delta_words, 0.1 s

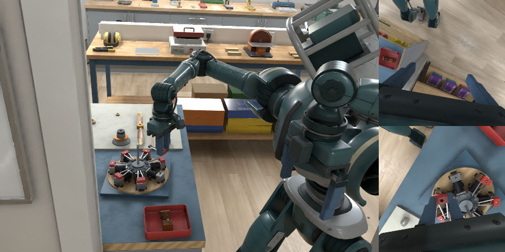R -53 631 996, 2 100 0, -55 1 -83, 25. L 234 391 501, 0 100 0, 34 0 -94, 110. Base. Camera 743, 3 47 88, 100 -6 0

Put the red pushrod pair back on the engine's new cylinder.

R left 4 down 11 near 40 ccw 6 tipleft 1 close 25 L down 1 tipaway 0 B500500500
